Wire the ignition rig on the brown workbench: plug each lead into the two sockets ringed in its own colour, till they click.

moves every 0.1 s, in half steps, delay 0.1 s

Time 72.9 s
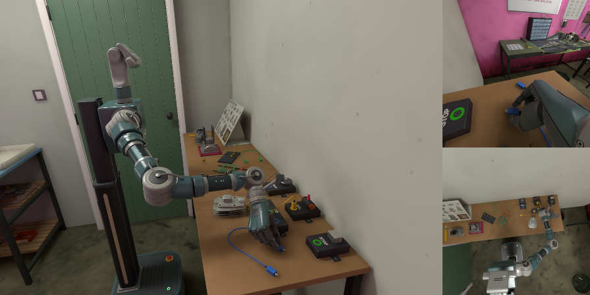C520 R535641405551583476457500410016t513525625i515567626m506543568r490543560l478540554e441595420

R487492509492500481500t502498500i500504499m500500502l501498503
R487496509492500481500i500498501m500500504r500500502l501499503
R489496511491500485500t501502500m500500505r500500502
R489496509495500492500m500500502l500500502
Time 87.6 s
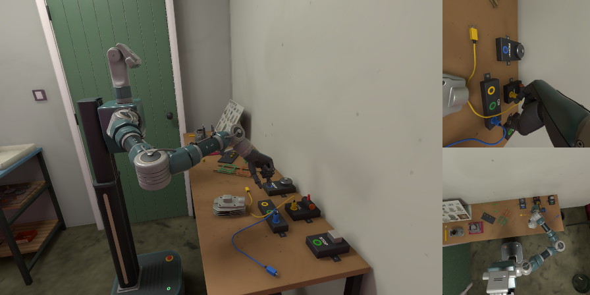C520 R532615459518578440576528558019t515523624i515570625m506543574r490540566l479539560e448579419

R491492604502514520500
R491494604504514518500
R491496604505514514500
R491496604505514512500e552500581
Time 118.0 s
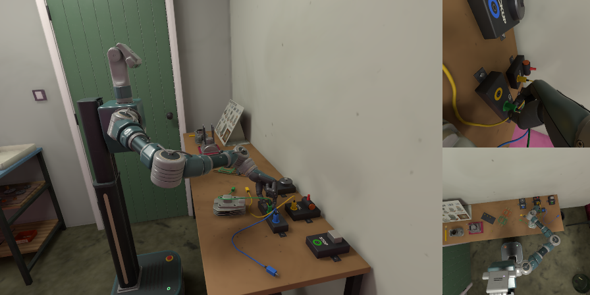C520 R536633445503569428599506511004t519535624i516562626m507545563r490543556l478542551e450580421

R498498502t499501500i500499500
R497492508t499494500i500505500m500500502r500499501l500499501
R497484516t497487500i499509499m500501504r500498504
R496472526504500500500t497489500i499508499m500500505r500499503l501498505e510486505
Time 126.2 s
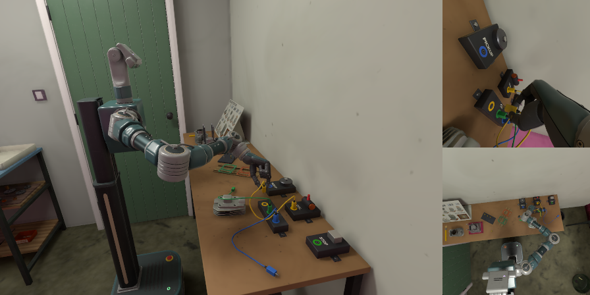C520 R533622460510568428599498512003t516534624i516559625m507545564r490542557l478541552e455578426

R500520500484502497500
R498516502490500499500e507502509
R496512502
R498504502
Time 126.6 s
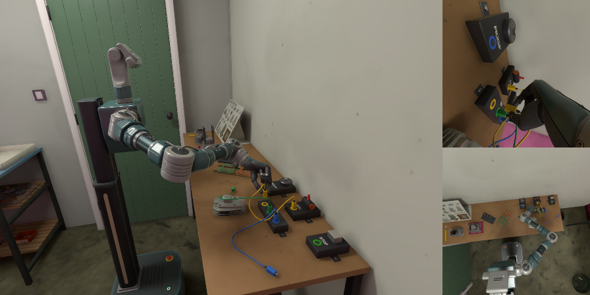C520 R534626459510560421599498511003t516534624i516559625m507545564r490542557l478541552e457579428

hold
hold
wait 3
R498506502
R498514502498500502500
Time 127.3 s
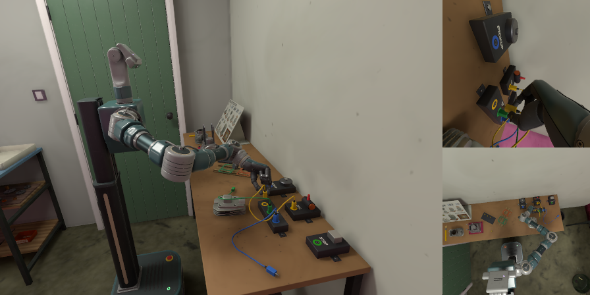C520 R534627459510560421599498511003t516534624i516559625m507545564r490542557l478541552e457580428

R500516502
R500514502
R498514502
R498512502
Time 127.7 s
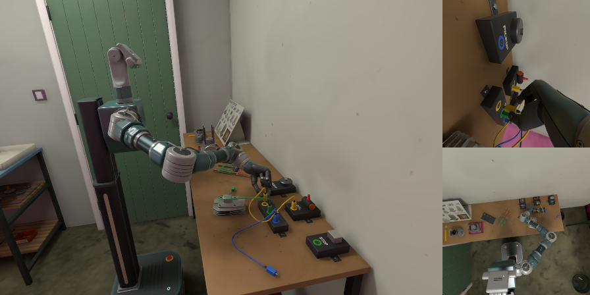C520 R534630460510560420599499511003t516534624i516559625m507545564r490542557l478541552e457581429

R496510502
R496512502
R496512500
R494510500t501507498i501492497
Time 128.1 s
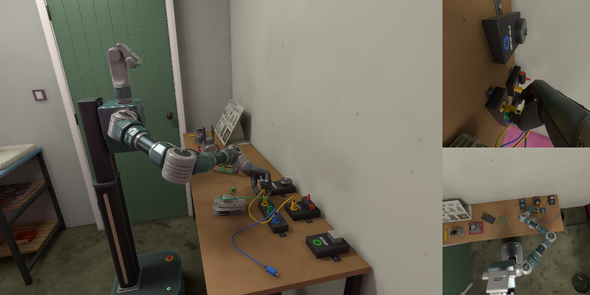C520 R534633460510560420599499512003t515534624i516559625m507545564r490542557l478541552e457582430

Rt502509498i501491497m500500499r500501499
R496508498t503510497i502489496
Rt503512497i502488496
Rt503513496i502486495m500500499l500500499
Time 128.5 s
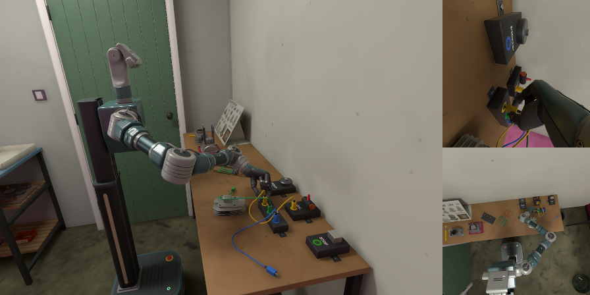C520 R534633460510560420599498512003t514535624i516559625m507545564r490543556l478541552e457582429

Rt503514496
Rt504514496
R496506500498500502500t504517494i503483493
R494510500497500510500t505523491i504476490
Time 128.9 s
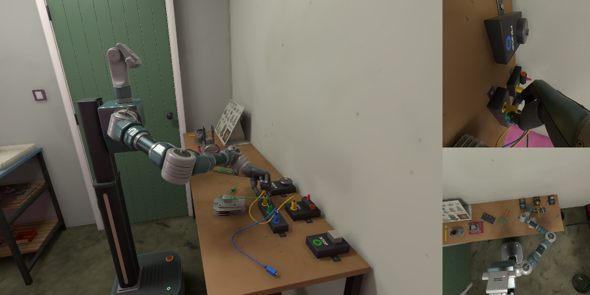C520 R534633460510559420599498512002t514535624i516559625m507545563r490543556l478541551e457582430

R494514500499500516500t505524490i505475489
R494518498499500518500
R492520495499500518500t505522491i504474488
R490520495499500514500
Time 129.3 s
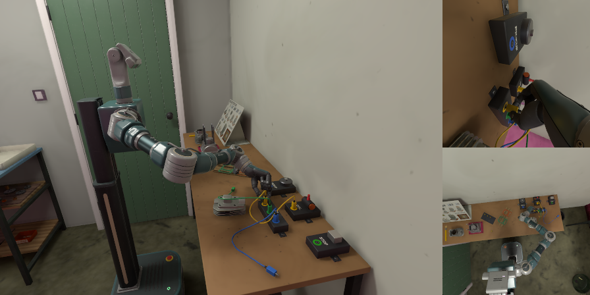C520 R534634460505559419599508512001t515537623i516559625m507545563r490543556l478541551e459582431

R490514495499502510500
R492514495
hold
hold
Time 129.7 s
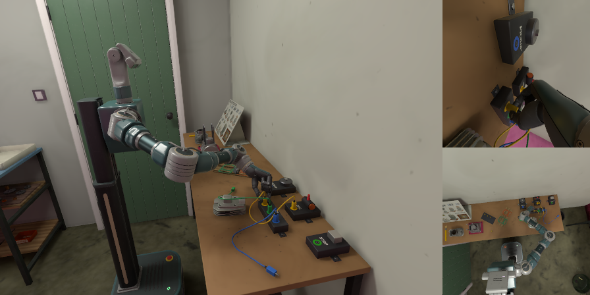C520 R534635460502559419599512511001t515536624i516559625m507545563r490543556l478541551e459582432

R490518495t505526488i506471486
R488520495t505527487i506470485
R489522493t503529486
hold
hold
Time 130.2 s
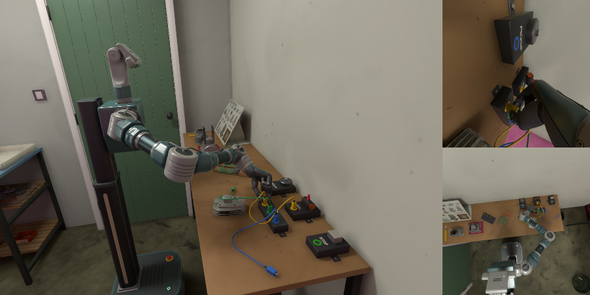C520 R534635460502559419599512511000t515537623i516559625m507545563r490543556l478541551e459582431

R492512495
R496504500
R498498500
R498492502
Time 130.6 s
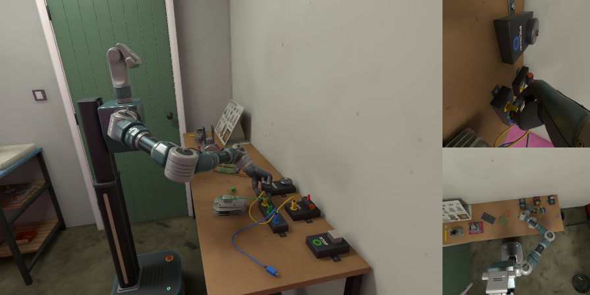C520 R534634460501559419599513511001t516536623i516559625m507545563r490543556l478541551e459582432

hold
R496494502
Rt501526489i505473488
Rt501527487i505472486
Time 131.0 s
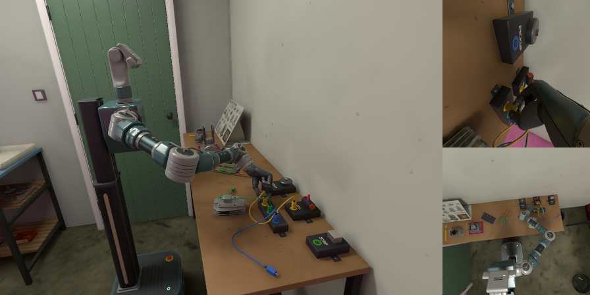C520 R534634460501559419598514511001t517537623i516559625m507545563r490543556l478541551e459582432

Rt501528486i506470485
hold
Rt500521491i504476490
R498498502t500507498i502492498
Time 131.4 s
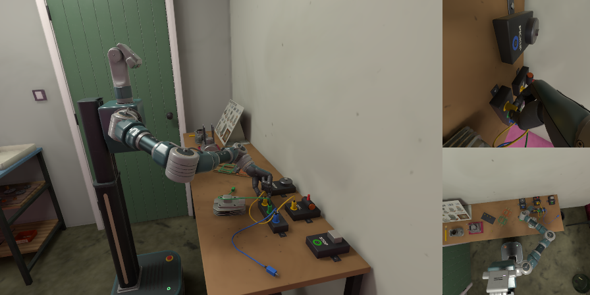C520 R534634460501559419598514511000t517537623i516560625m507545563r490543556l478541551e459582432

Rt500499500i501500500
Rt500499500i501501500
Rt500498500i500501500
R498500502t500498500i500502500
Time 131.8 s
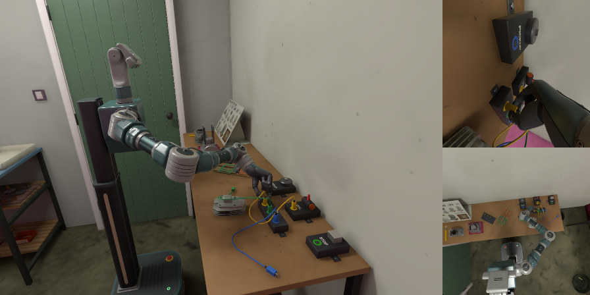C520 R534634460501559419598514511005t517534624i516563626m507545563r490543556l478541551e459582432

R498498502t500498500
R497494508t499491500i500507499m500499504r500499502l500500502
R497486516t498491500i499507499m500499506r500498506l500499503
R498472524502502498500t498492501i499505500m500500506r500499505l501498506e509488509
R498462526506506495500m500500506r500499503l501499503e511484509
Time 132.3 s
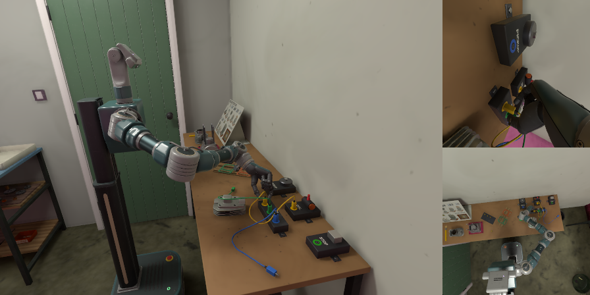C520 R534631462501559420599513511017t516525624i516570625m507544568r490541561l478540554e461581433

R498462520513512489500m500500505r500500502
R497466512517516483500m500500502r500500502l500500502
R496466506520520480500m500500502r500500502
R496466502520522480500r500500502
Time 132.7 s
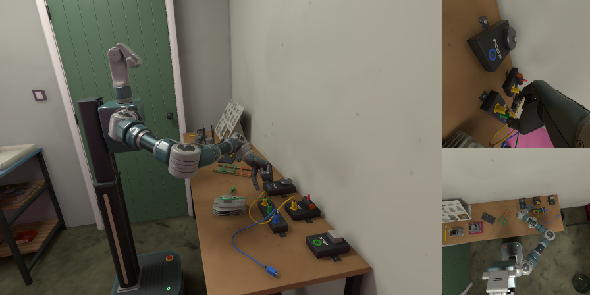C520 R534624466499569428600501500019t515523625i515570626m507544572r490541563l478540557e461579433

R496464500520520478500r500500502l500500502
R496464498520520476500
R496464496520520476500r500499501
R497462494518518475500m500500501r500499501
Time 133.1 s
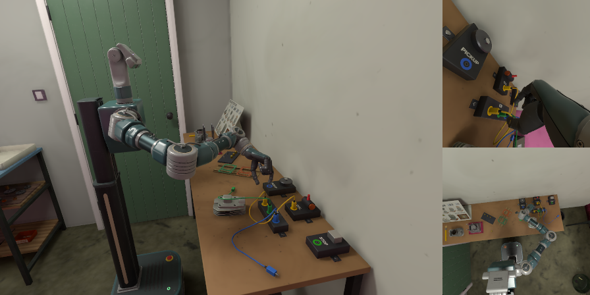C520 R533616465502579439597485484019t515523625i515570626m507544573r490541565l478540559e459579430

R495460494518518473500
R495460494516518471500
R493460491514518471500
R493458489514518471500
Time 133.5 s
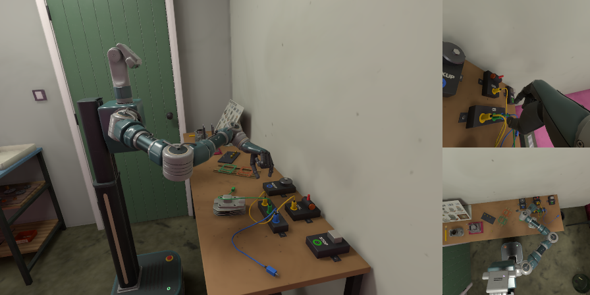C520 R533608464512585449589468468019t515523625i515570626m507544574r490540566l478540559e457578427

R493458485514518471500e489488485
R492460479512518471500
R490462473511518469500
R489464467509518469500
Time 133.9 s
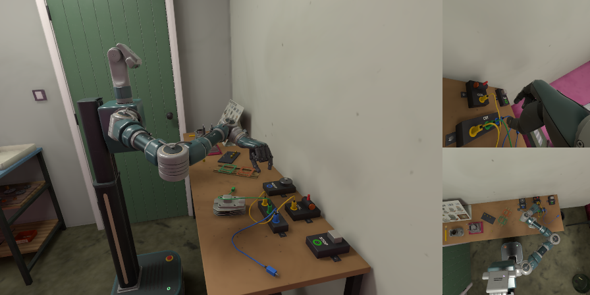C520 R532600459526586456575453453019t515523625i515570626m507544574r490540566l478540559e453576423

R487468461507518468500
R486472455505518468500
R486478447505520468500
R485480441505520468500
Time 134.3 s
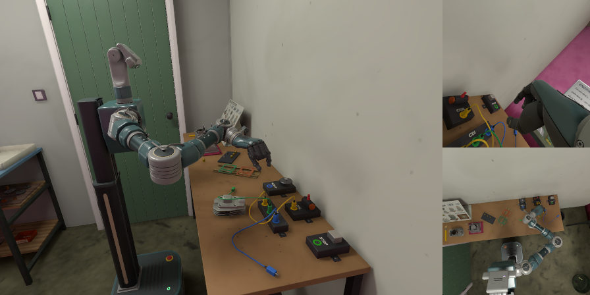C520 R530593449540580455554440441019t515523625i515570626m507544574r490540566l478540559e448576418

R483486434502520470500
R484490428500522470500
R482496422500524472500
R483500418502526474500e468490477
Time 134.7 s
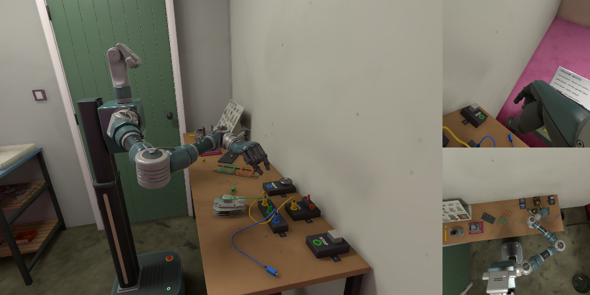C520 R527591432549571449529432433019t515523625i515570626m507544574r490540566l478540559e440576412

R483506416504528476500e473488482
R483512414506530476500
R483522418510530479500
R484530424512530481500
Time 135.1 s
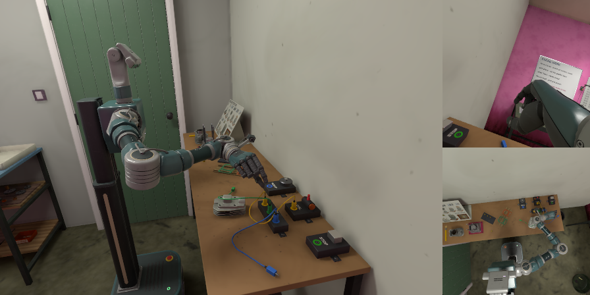C520 R524594413549565442501433426019t515523625i515570626m507544574r490540566l478540559e434574409

R487538435513530483500
R490546447515530483500
R491556461517528483500
R492558471517528483500
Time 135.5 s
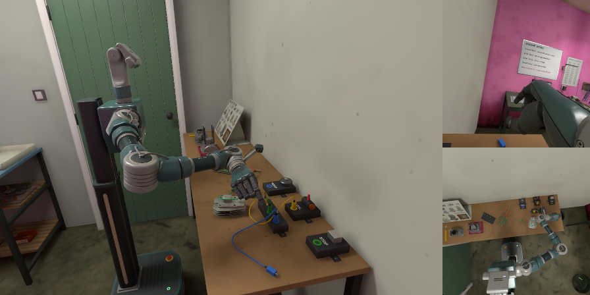C520 R522605401544566440476444421019t515523625i515570626m507544574r490540566l478540559e435578410

R494558481519526484500
R495556488520526482500
R497554490520526482500
R497552490520524482500e515520515
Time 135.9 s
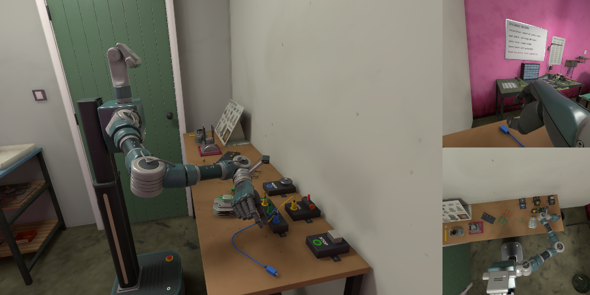C520 R522618397541569441453460421019t515523625i515570626m507544574r490540566l478540559e438584413

R497550490522524480500e511516513
R497548490522524480500
R497546490522522480500
R499544490520520480500
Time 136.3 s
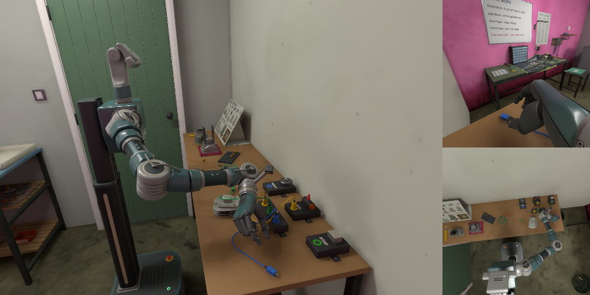C520 R522630394542572445435482426019t515523625i515570626m507544574r490540566l478540559e440587416

R499534488518518481500
R499526488515514485500
R501518490511510489500
R501514492507506493500
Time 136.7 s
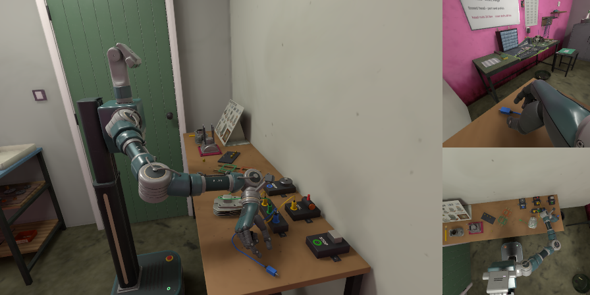C520 R522636391545573448426498433019t515523625i515570626m507544574r490540566l478540559e440590417

R500510494
R498504496502500498500
R498500498500500498500
R498498500
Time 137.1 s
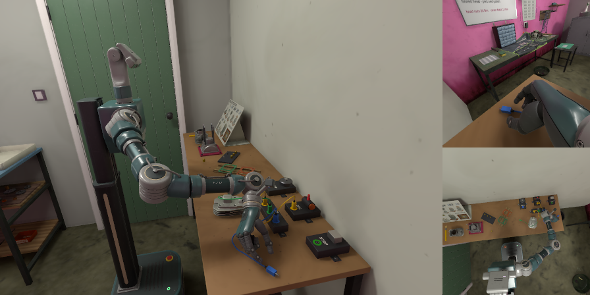C520 R523638390546573449425501434019t515523625i515570626m507544574r490540566l478540559e440591417

hold
hold
R500502494500498500500t500504499i500497499
R505508484500494500500t500509498i500493498m500500498r500500498l501500499
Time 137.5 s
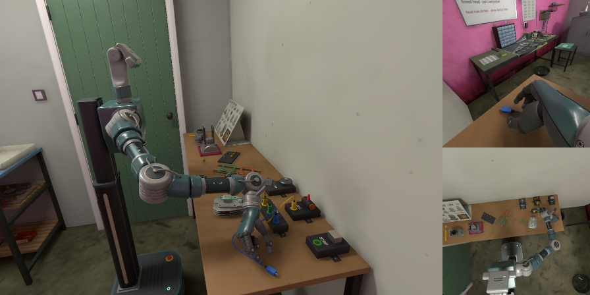C520 R523639389546573449426500433018t515524625i515569625m507544574r490540566l478540559e440591417

R506514478500492500500t500503500i500498500m499500500r499500500l501499500
R504518478500492500500t500505499i500496499m500500499r500500499l501500499
R501520484500494500500t501508498i501492498m500500497r500500497l500500497
R497518492500496500500t500497501i500502501m500500501r500500501l500500501
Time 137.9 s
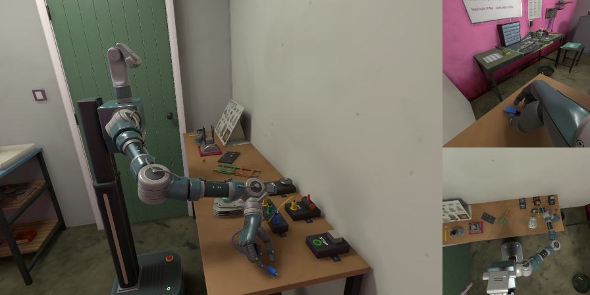C520 R525643385548573452429500429007t515532623i516563624m507544572r490540564l479539558e439591417

R496512498
R496508500t499492502r500500502l500500502
Rt500497500
hold
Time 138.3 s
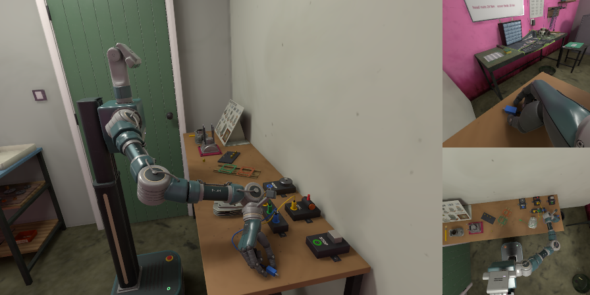C520 R524645384549573452430501429015t516526624i516568626m506543574r490540566l479539559e439592417

hold
Rt499499500
Rt499503500i499496500
R498498502t499505500i500494500
R498496502i500493500
Rt500504500i501493499
Rt500504500i501493500
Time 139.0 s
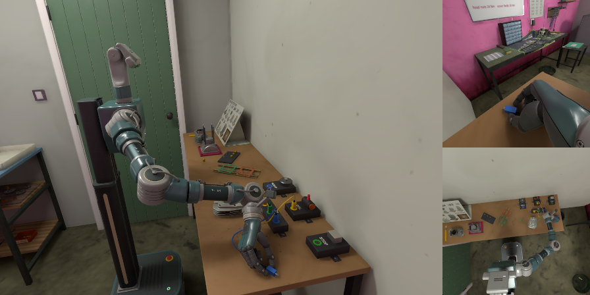C520 R524645385549573452430500429008t515531624i516562626m506543574r490540566l479539559e439592417

Rt500504500i501494500
Rt500501500i500499500
Rt500507498i500493497m500500499
Rt501514495i502487494m500500497r500500497l501500497
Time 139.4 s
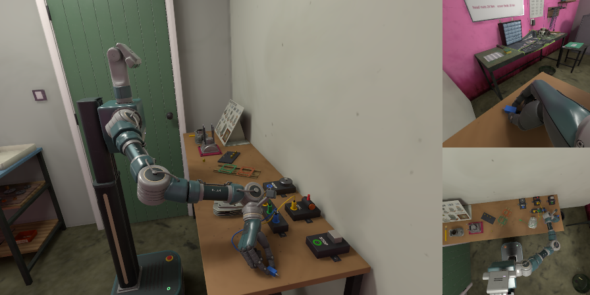C520 R524645384549573452430500429004t515532625i516558626m506543574r490540566l479539559e439592417

Rt502518493i503483492
Rm500500497r500500497
R498494502t502518494i503483494m500500497r500500497l501500498
R498482502500498502500t502517495i503484494m500500497l500500498
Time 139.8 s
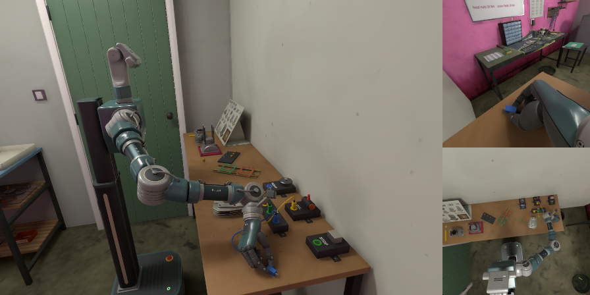C520 R524645384549573452430500429002t515534624i516557625m506544571r490540563l479539556e439592417

R498466502500494504500t502516495m500500497r500500497l500500498
R498456504501486508500t501516495m500500497r500500497l500500498e490470481
R498452504503478512500i502484494m500500497l500501498
R498446506503472516500i502485494m500500497r500501498l500501498
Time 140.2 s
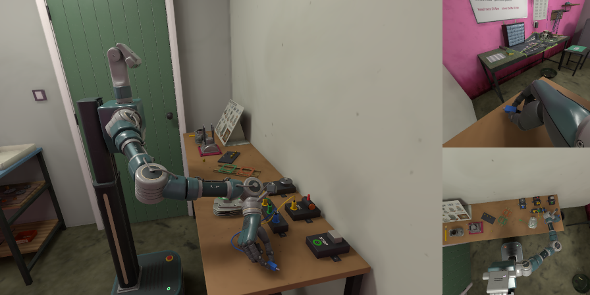C520 R525638385549576457436498423002t515534624i517557625m506544567r490539559l479539554e436586413

R499442508504470518500t502515495m500500497
R501440510503470518500
R501440512501468518500m500501498r500501499l500501499
R503440516500468520500
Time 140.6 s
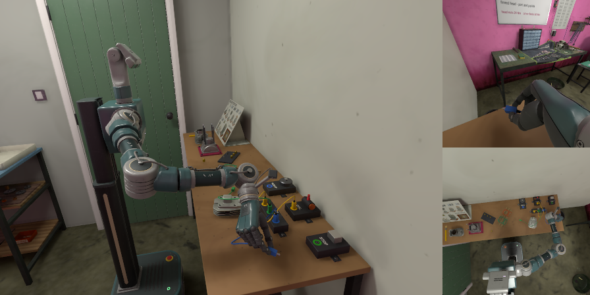C520 R525626387546583469455492411002t515534624i516557625m507544564r490540558l478540552e432579408

R503442518500468520500
R506448529498468520500r499501499l500501499
R507454539499470518500
R508462549497470518500
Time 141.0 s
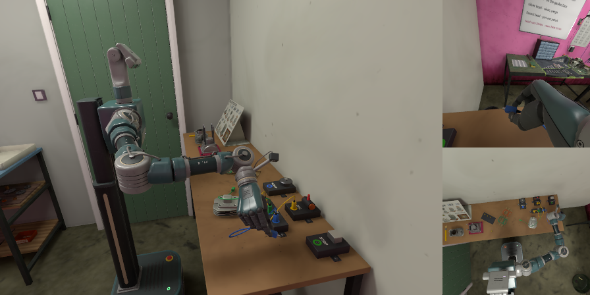C520 R526614392539590479480486403003t515534624i516557625m507545563r490542556l478542551e431575407

R508470553497468518500r500502499
R509478557494468520500
R511480559495468518500
R511484561495470518500
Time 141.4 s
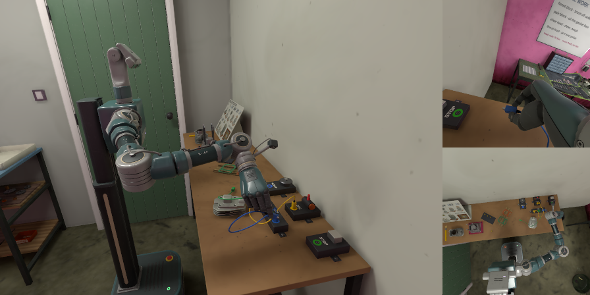C520 R528608404530594484506482402003t515534624i516557625m507545563r490543555l478542551e433575408

R509486561493470517500e523496512
R511488563493468517500e521498512
R511488563493468517500
R511492565491468515500
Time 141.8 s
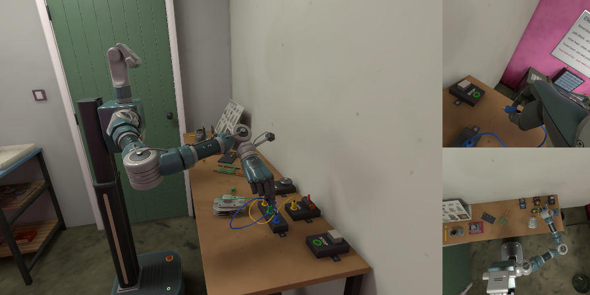C520 R531606417521597485531479407003t515534624i516557625m507545563r490543555l478542551e438575411

R511494565491468515500
R509496565491468515500
R509496565489470515500
R511496565487470515500
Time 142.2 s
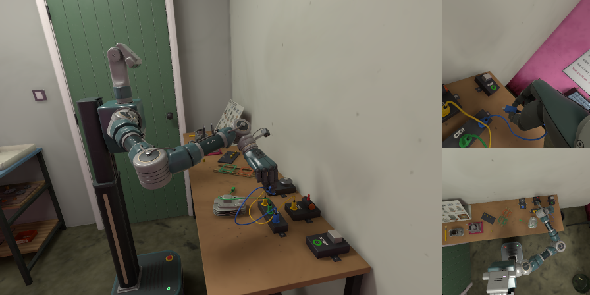C520 R533605431513597482555478419003t515534624i516557625m507545563r490543555l478542551e444576415

R511498567487468513500
R509498567487468513500
R509500565487468513500e526498522
R511500565487468511500e526494522
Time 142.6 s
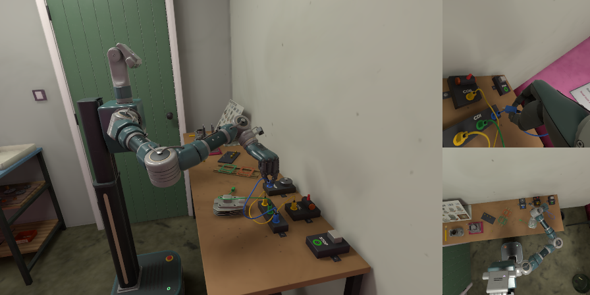C520 R536605445508596474575477437003t515534624i516557625m507545563r490543555l478542551e450577420

R509502567487468511500
R509502567485470511500
R509502565483470511500t503515495
R509502565483468509500
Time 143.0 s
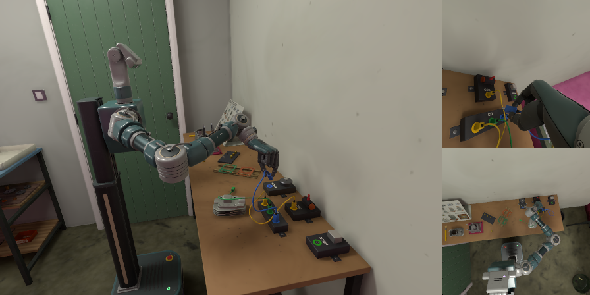C520 R538605459507593465589479459003t515534624i516557625m507545563r490543555l478542551e456577426

R507506565485468509500
R507506565483468507500
R507508565483468507500
R507510565483468507500
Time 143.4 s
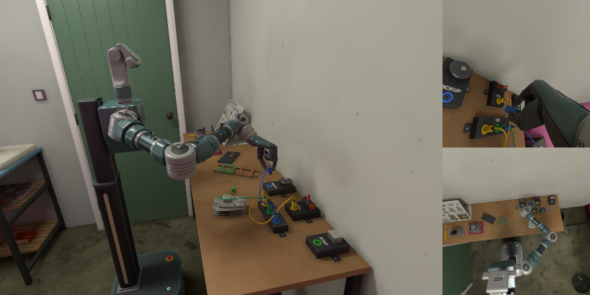C520 R541606472511589455597481485003t516534624i516557625m507545563r490543555l478542551e461578433

R507512563482470504500
R505516561482470504500e518496526
R505522557482468504500e514500523
R504532548482468503500e508512519
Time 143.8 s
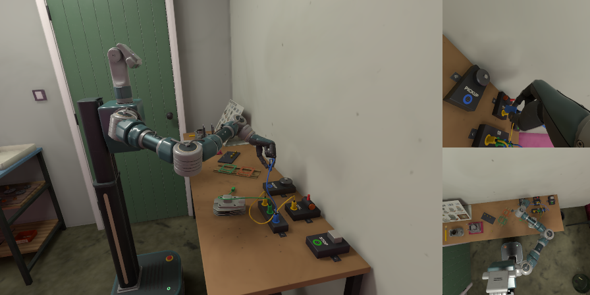C520 R543609486518582446598485510003t516534624i516557625m507545563r490543555l478542551e465579439

R501544540482468503500e503514510
R500550530482468501500
R498552524482470501500
R497548516484474501500
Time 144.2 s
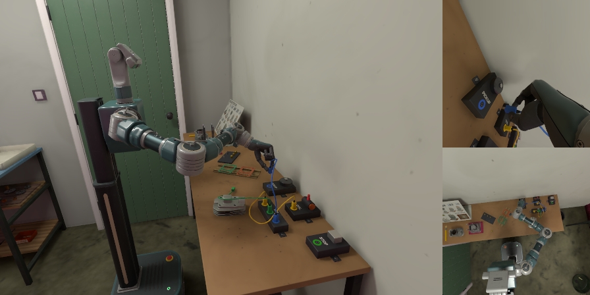C520 R544619493531574441593490535003t516534624i516557625m507545563r490543555l478542551e465582440

R497540510488478499500
R496530506492484499500
R496522504494490500500
R498514502
